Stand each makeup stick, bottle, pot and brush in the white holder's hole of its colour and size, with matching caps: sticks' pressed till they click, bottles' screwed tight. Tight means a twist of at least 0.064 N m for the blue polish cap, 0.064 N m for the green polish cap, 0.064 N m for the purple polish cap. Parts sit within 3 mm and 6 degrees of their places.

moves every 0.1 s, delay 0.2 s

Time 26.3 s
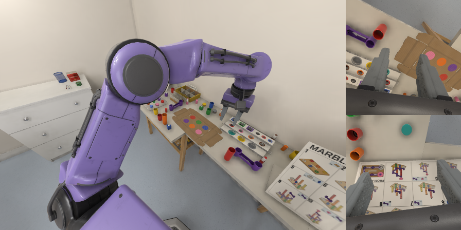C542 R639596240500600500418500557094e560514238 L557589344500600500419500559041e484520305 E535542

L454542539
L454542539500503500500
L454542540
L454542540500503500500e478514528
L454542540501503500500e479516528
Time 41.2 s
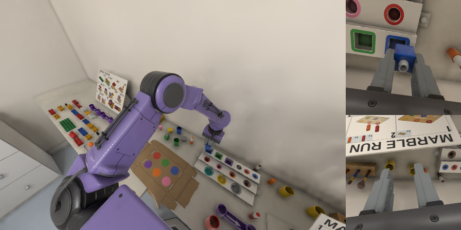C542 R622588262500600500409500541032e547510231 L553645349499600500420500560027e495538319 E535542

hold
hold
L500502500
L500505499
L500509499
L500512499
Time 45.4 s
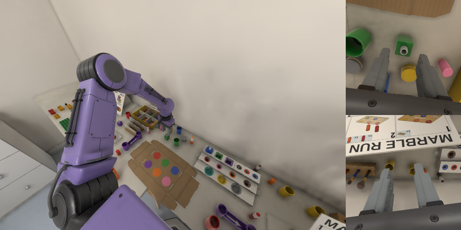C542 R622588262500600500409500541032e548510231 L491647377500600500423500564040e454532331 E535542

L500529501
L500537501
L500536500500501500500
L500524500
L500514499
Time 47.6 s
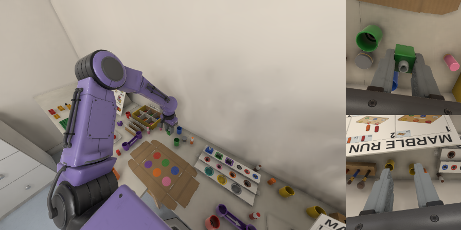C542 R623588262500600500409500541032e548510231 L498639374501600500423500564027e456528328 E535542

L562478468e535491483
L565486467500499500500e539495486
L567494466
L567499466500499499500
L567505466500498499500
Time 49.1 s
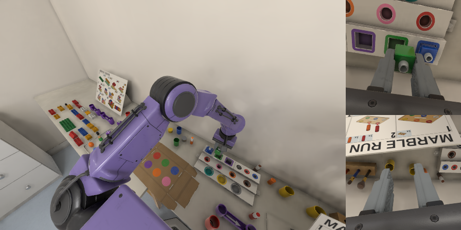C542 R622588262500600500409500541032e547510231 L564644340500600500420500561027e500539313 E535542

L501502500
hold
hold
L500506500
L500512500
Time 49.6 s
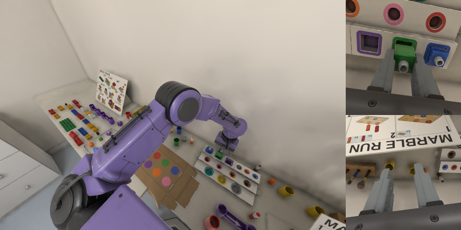C542 R622588262500600500409500541032e548510231 L566646340501600500420500561027e503542313 E535542

L500516500
L500517500
L500516500500499500500
L500515500
L500511500
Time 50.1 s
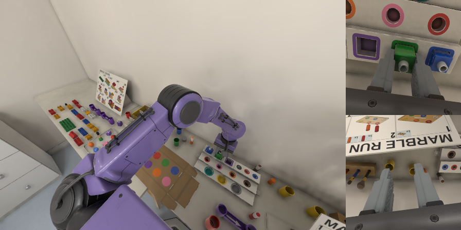C542 R622588262500600500409500541032e548510231 L566651340500600500420500560027e505544313 E535542

hold
hold
hold
L500501500500500500513
hold
hold
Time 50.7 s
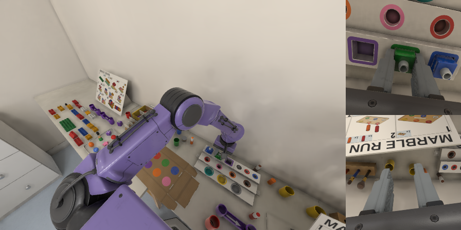C542 R623588262500600500409500541032e548510231 L566654340500600500420500560027e506547314 E535542

hold
L500497500
L500487500
L498477501
L487474505500502500500e483480504
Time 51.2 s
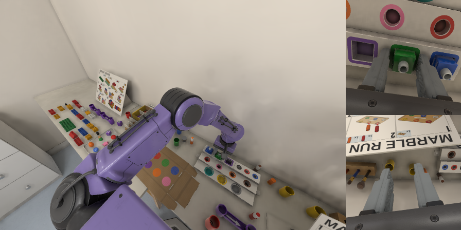C542 R622588262500600500409500541032e548510231 L566654340500600500420500560040e506547314 E535542

L473477511500503500500
L456483518500504500500
L442488524500505500500
L433492528499506501500
L429494529499506501500
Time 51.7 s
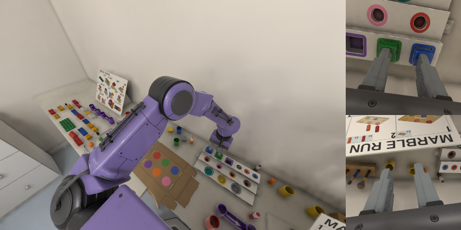C542 R622588262500600500409500541032e548510231 L556645344501600500422500563040e497537316 E535542

L428495530500506501500
L427496529500506500500
L426497529500507500500
L426498529500507500500
L427499530500507501500
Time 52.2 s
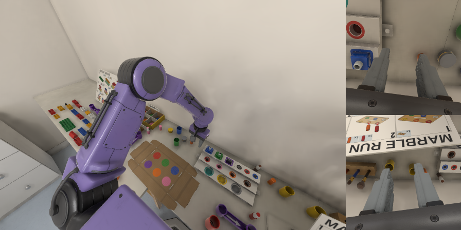C542 R622588262500600500409500541032e548510231 L532643354501600500427500568040e483530321 E535542

L427499530500506501500e447497513
L427500530500506501500
L427500530500506501500
L426501530500506501500
L426501530500506501500
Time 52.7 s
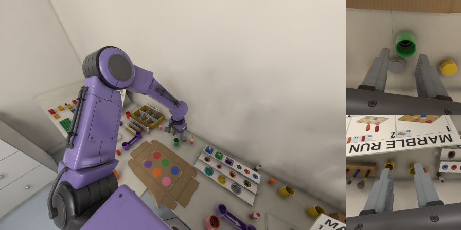C542 R622588262500600500409500541032e548510231 L502643367501600500433501575040e458528327 E535542

L426501530500506501500
L427501531500506501500
L427501531500507501500e450514500
L427502530500507501500e451517499
L427502531501506501500
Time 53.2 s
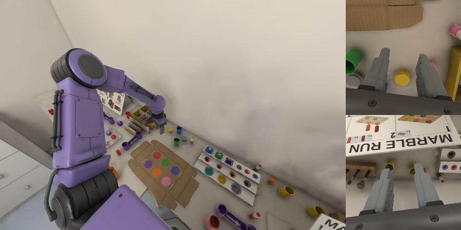C542 R622588262500600500409500541032e548510231 L477643377501600499439501579040e443530328 E535542

L426502531501506501500
L426503531501506501500
L426503531500506501500
L426503530500506501500e466527499
L426503530500506501500
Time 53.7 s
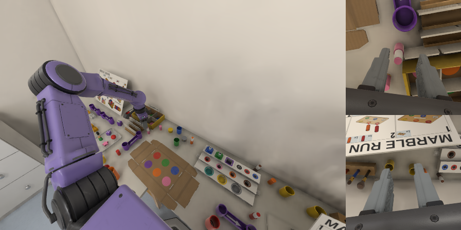C542 R623587262500600500409500541032e548510231 L450644389500600500446500584040e425536328 E535542

L426504530501506501500
L426504531501506500500
L427505531501506500500
L428505531500506501500
L435505528500506501500
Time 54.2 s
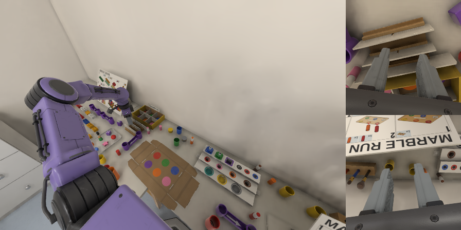C542 R623588262500600500409500541032e548510231 L420646401501600500454501589040e412550328 E535542

L444505523
L462503515501503501500
hold
L491499504
hold
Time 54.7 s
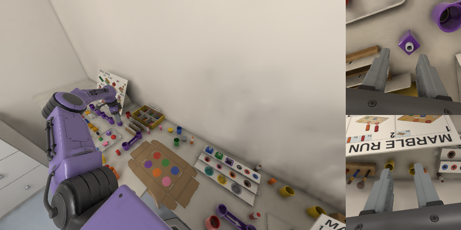C542 R623588262500600500409500541032e548510231 L401648408500600499459501591040e411561331 E535542

hold
hold
L500500501500517500500
L500500500500534500500
L500500500500549500500e491510495
L500501500500553500500
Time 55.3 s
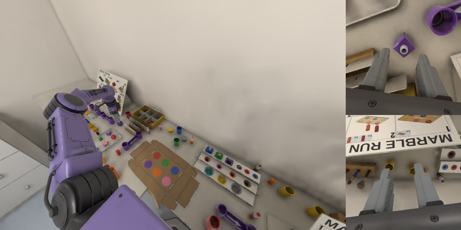C542 R623588262500600500409500541032e548510231 L400647409500600500466500594040e411563332 E535542

L499508500500541500500
L498516500
L498526500
L499531500
L500529501501501500500
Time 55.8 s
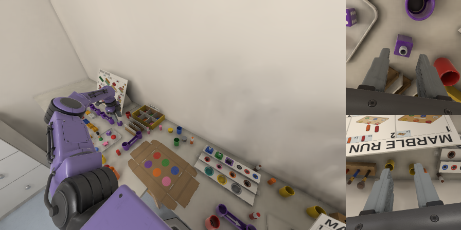C542 R623588262500600500409500541032e548510231 L399650409500600499518501598040e409567332 E535542

L500523500
L500515500
hold
hold
hold
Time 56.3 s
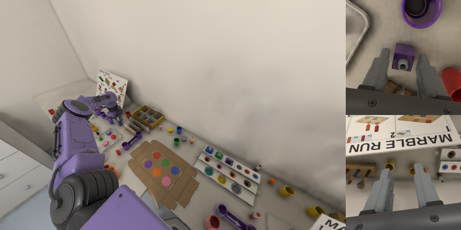C542 R623588262500600500409500541032e548510231 L399659409500600500520500598040e411570334 E535542

hold
L500500500500500500460
hold
hold
hold
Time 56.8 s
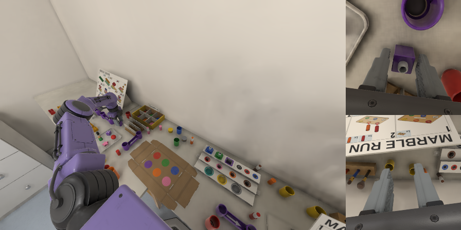C542 R623588262500600500409500541032e548510231 L399660409500600500520500598027e411571334 E535542

L500497500
L500483500
L501466499500499500500
L508450496500496500500
L518441492500493500500
L533442486499490500500
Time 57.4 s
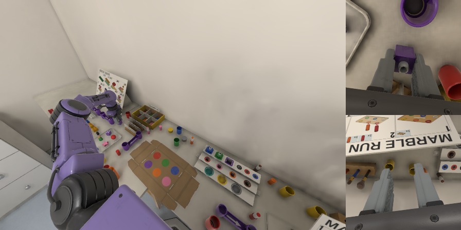C542 R623588262500600500409500541032e548510231 L399653409500600500519500598027e409567331 E535542

L545447480499489500500e500448481
L555456474499488500500e515436485
L561464470499487500500e531429487
L565472467499487500500e544430489
L568478466499486500500e551437490
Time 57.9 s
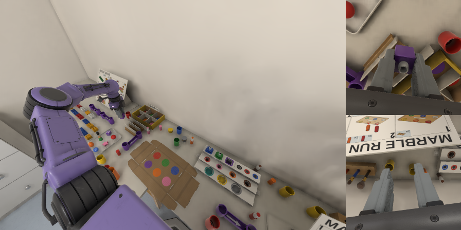C542 R623588262500600500409500541032e548510231 L414635404500600501508499600027e407554326 E535542

L570484466499487499500e550447490
L572488466499487499500e546458490
L573492466499487499500e542466490
L574494467499487500500e541472490
L574496467499487500500
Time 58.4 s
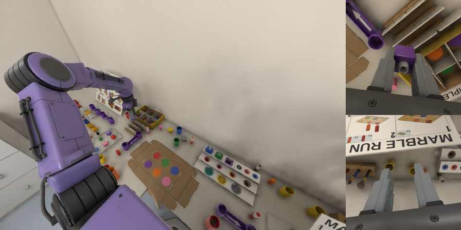C542 R622588262500600500409500541032e548510231 L442627391500600501489499599027e427528321 E535542

L574497467499488500500
L575499466499488499500
L575500466499488499500
L575502466500487499500
L575503466500487500500
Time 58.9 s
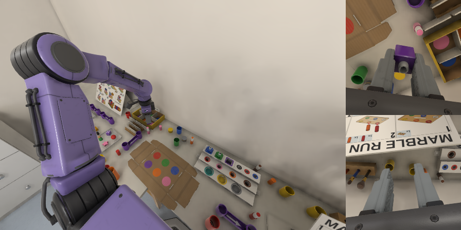C542 R622588262500600500409500541032e548510231 L466625380500600500475500597027e440521318 E535542

L574505466499488500500
L575506466499488500500
L575507466499488499500
L575508466499487499500e546503492
L575509466499487499500e545506492
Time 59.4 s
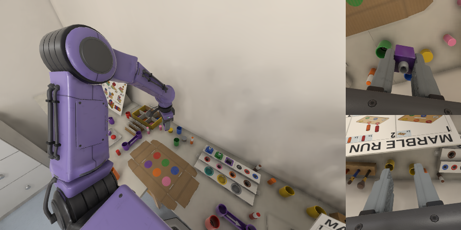C542 R622588262500600500409500541032e547510231 L496626367499600500458499591027e462517313 E535542

L575509466499488499500
L574510466500488499500
L575511466500488499500
L574513465500488499500
L575514465499488499500
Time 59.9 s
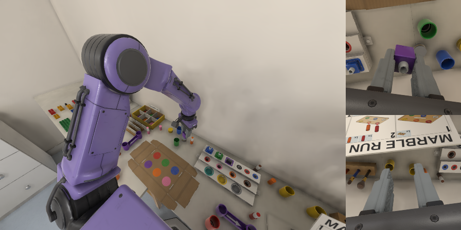C542 R622588262500600500409500541032e548510231 L524629355500600501444499583027e480519309 E535542

L574515465499488499500
L574516465499488499500e541527495
L574517465499488500500e535531503
L574519465499488499500e531536510
L573521466499488499500e531542512
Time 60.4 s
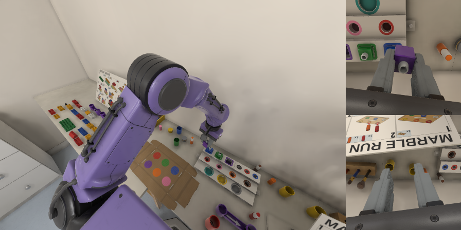C542 R622588262500600500409500541032e547510231 L548633345500600501432499574027e494526305 E535542

L570524467499488499500e531547512
L557526473500489499500e526545511
L541527480500492499500e520540510
L524521487500495499500e512528508
hold
